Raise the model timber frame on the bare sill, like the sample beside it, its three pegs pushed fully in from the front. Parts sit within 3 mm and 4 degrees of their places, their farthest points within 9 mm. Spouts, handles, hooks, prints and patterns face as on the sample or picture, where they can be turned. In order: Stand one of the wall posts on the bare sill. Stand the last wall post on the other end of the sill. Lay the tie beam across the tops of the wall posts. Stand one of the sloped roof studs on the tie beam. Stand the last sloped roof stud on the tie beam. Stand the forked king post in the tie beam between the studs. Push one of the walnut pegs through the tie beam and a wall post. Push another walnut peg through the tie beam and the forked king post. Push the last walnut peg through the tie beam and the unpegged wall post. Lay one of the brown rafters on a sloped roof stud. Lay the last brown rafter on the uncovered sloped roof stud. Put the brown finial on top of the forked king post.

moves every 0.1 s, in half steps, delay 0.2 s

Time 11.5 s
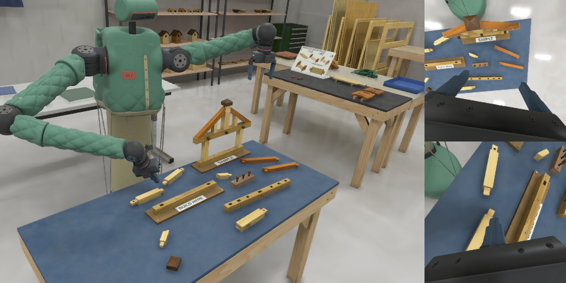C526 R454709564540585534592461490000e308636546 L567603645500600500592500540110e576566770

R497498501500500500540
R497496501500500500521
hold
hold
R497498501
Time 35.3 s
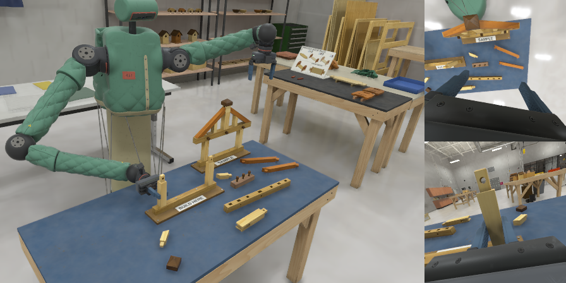C526 R465704531569499427427500431027e304676566 L567603645500600500592500540110e576566770

R497496501
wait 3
R497496501500500500510
R497496501500500500509
hold
hold
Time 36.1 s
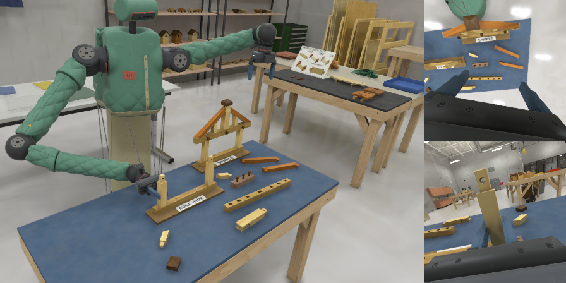C526 R465704531569499427427500431031e304676566 L567603645500600500592500540110e576566770

R497498503
R493496508
R484492516
R470486530500498500500
R465478541498494499508
R468466550496482499500
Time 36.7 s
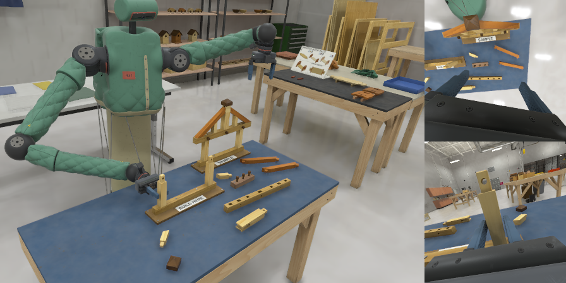C526 R464704532569499427427500431036e303676566 L567603645500600500592500540110e576566770

R481452555492468497500
R500440555492456499500e458446485
R517434555490450503500e473438476
R529428550489446507500e485432469
R536430549490446511500
